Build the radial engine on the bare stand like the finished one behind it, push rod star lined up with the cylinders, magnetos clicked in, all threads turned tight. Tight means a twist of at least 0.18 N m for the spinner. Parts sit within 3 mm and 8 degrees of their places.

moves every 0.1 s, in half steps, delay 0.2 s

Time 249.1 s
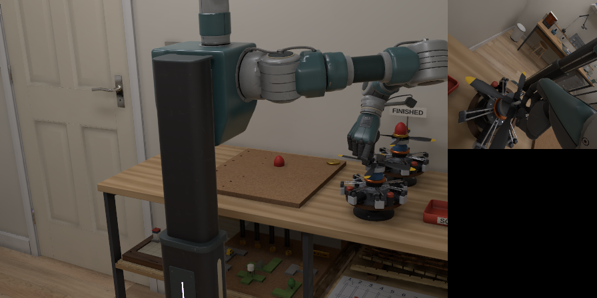C517 R595635632498600508450506414002t517534606i518557609m507545563r490543556l478542550e615556578

R498504504486500499500
R496504504488500499500
R496504502492500497500
hold
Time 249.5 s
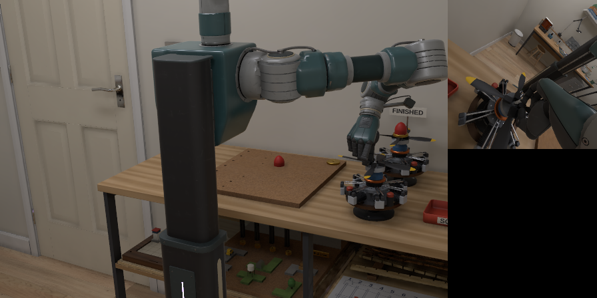C517 R595636632499600500450499413002t517534606i518557609m507545563r490543556l478542550e614556583

hold
Rt501505497i501494496
R498498500t501502499i501497499
Rt500499500i500501500
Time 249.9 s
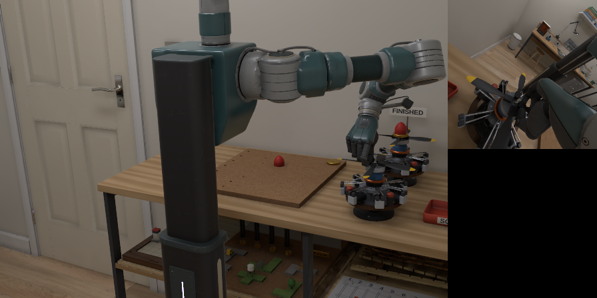C517 R595636632500600496450496414002t517534606i518557609m507545563r490543556l478542550e614557585

hold
Rt500498500i500502500
Rt500497500i500502499
Rt500495500i499505500m500500501
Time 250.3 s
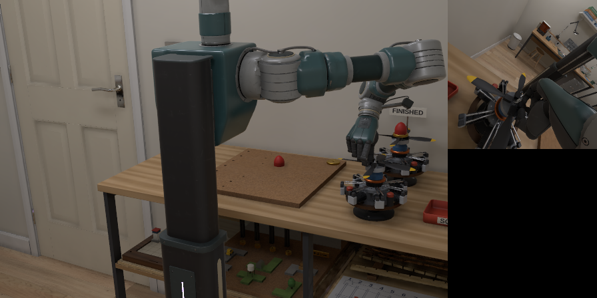C517 R595636632500600496450497414003t517533606i518558609m507545563r490543556l478542550e614557585

Ri499506499m500499505r500499502l500499501
Rt500499500m500498507r500498506l501498505
Rt500499500i499503499m500499507r500498504l501497505
R496496500t500494500i499507500m499500506r500498506l501499506
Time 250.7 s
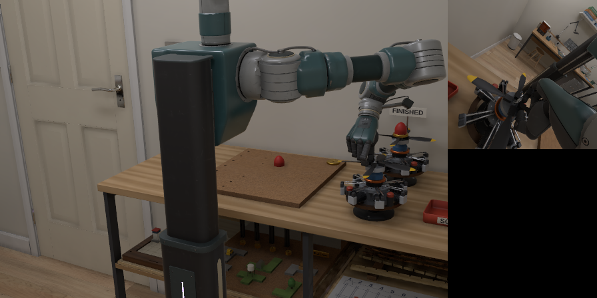C517 R595636632500600496450497414009t517529606i518562608m507545564r490543556l478542550e614557585

R496492500t498489501i498512500r500499505
R498484500t498489503i498513503l500500503
R498476504500504500500t499491503m500500501r500500502
R496464520500514500500l500500501
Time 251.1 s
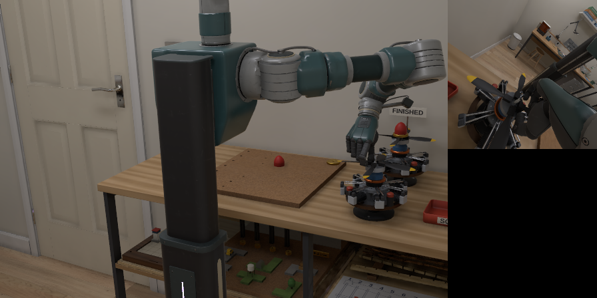C517 R595636632500600496450497414020t516522606i517572608m506544573r490540564l479539558e614557585

R495464544500530500500r500500501e496488522
R492482578500550500500e491498543
R490506600502564498500e487512559
R490524606502574498500e488526555
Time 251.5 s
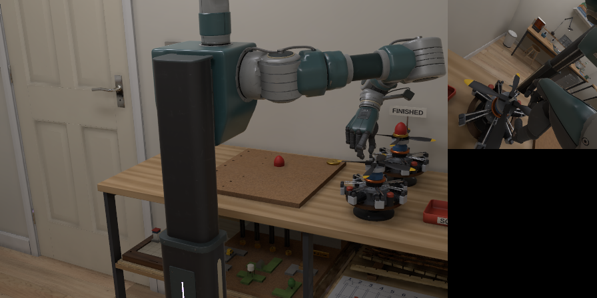C517 R595629637499600496441497419033t515514609i515580610m506544574r490540566l479539559e613555586

R490528602502578498500e487524545
R491532594502582498500e489526535
R493528590504582498500
R493526586504580498500
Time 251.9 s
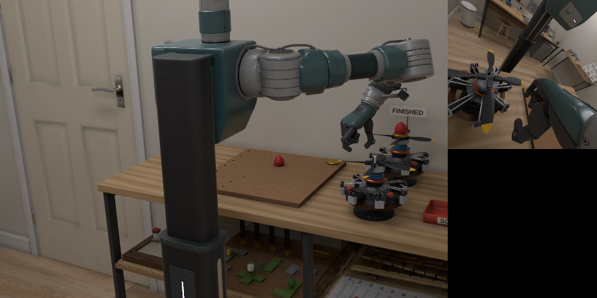C517 R593633658498600497410497457033t515513609i515580610m506544574r490540566l479539559e610558598

R492528584502580498500
R492530584502582496500e493512514
R491528586502582496500e492508519
R491528586502582496500e490504521
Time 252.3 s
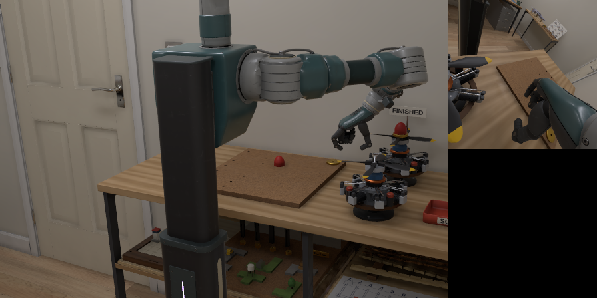C517 R592639676498600498401498512033t515513609i515580610m506544574r490540566l479539559e609563602

R491530586502580496500e488508527
R491526588504580496500e483498537
R491530590502582496500e474496550
R491528596502582496500
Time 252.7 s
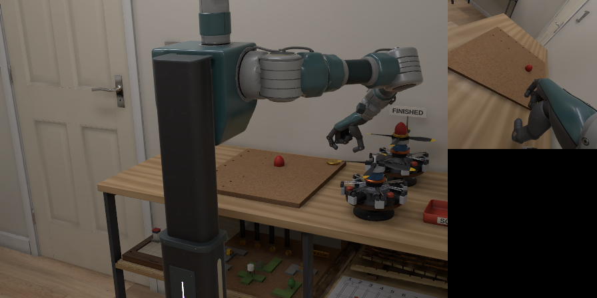C517 R591644694499600499424500564033t515513609i515580610m506544574r490540566l479539559e607564607

R488530599502580498500
R489532597502572498500e426492599
R489532591502562496500e419510592
R490534573502550496500e426532575
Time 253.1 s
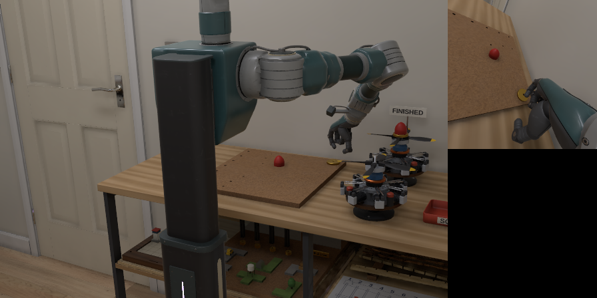C517 R589651713499600499471501596033t515513609i515580610m506544574r490540566l479539559e599561620

R492532554502536496500e442544548
R496528528502520498500
R497522508
R498512498
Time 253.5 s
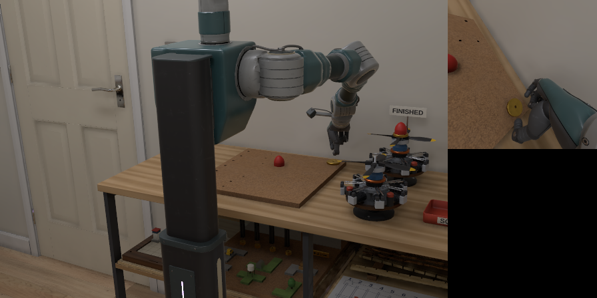C517 R588658729499600499507501600033t515513609i515580610m506544574r490540566l479539559e585565635

R496504498500500498500
hold
hold
hold
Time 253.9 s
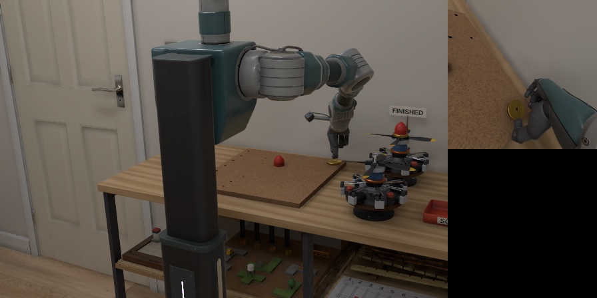C517 R588661730499600500510500599033t515513609i515580610m506544574r490540566l479539559e583569636

hold
R496496496
hold
hold
hold
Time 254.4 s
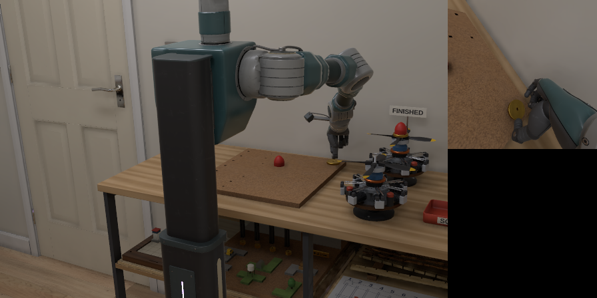C517 R588661730500600500510500599033t515513609i515580610m506544574r490540566l479539559e582569636

R496512500
R496526500e494546496
R496532500e493554491
R498524498
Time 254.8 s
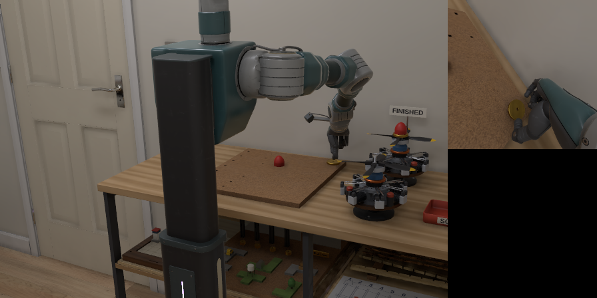C517 R588663730500600500510500600033t515513609i515580610m506544574r490540566l479539559e582569636

R496514498
R496506498
R496504496e498518496
R496502496e500518494
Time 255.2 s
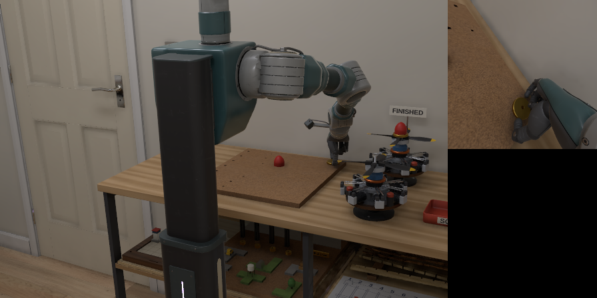C517 R588668731500600500510500599033t515513609i515580610m506544574r490540566l479539559e581577636

R496502496
hold
hold
R496504496t501505497i501495497
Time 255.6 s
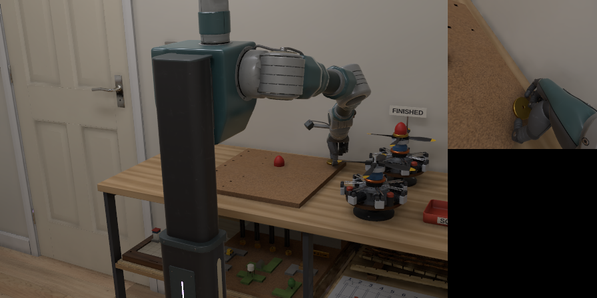C517 R588668731500600500510500600034t515513609i515580610m506544574r490540566l479539559e581579635

hold
R496506496i501495498e496518498
Ri500499500e498518496
Rt500504499i501497499m500500499r500500499
Rt500506499i501494499m500500497r500500497l500500497
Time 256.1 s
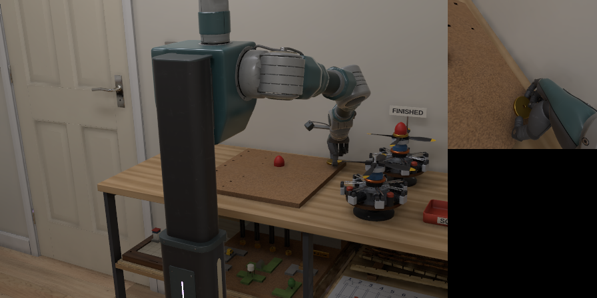C517 R588669731500600500510500599028t516517607i516577607m506544574r490540566l479539559e581580635

Rt500507499i501493499l501500497
Rm500500497r500500497
Rm500500497r500500497l501501498
R494488496m500500497r500500497l501500498
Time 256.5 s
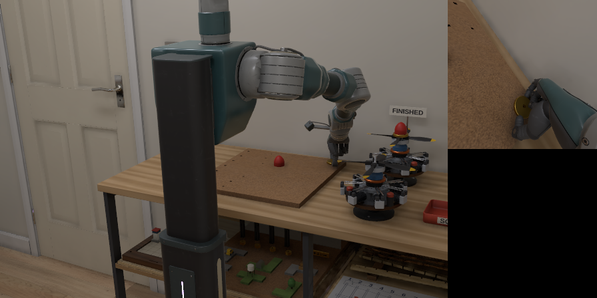C517 R588669731500600500510500599027t516518606i516577607m506544572r490540564l479539557e582581634

R494472494m500500497r500500497l500500498
R500450480500498498500m500500497r500500497l500500498
R503436460500496498500
R508432426500494500500m500500497r500501498l500501498e577432436
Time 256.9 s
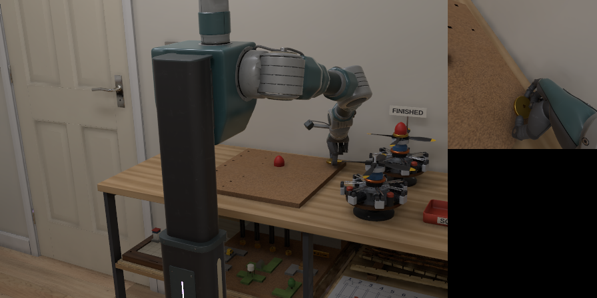C517 R588667730500600500510500600027t516518607i516576607m506544568r490540560l479540555e583579634

R508434398500490502500
R509440378500488502500e587454386
R510444372500486500500m500501498r499501499l500501499
R510448370498486500500
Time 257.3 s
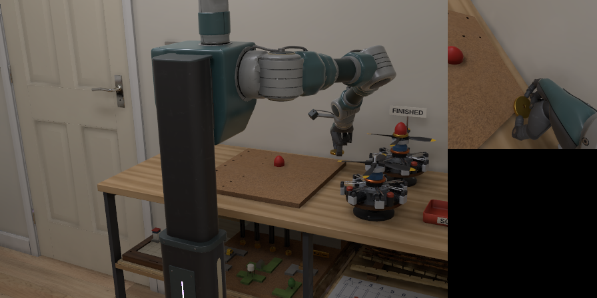C517 R590654717500600500506500600027t516518607i516576607m506544564r491541558l479541552e597564622

R510450368498486502500
R510452368498484502500r500501499
R510452366498484500500e527486360
R510452366498484500500e515496353
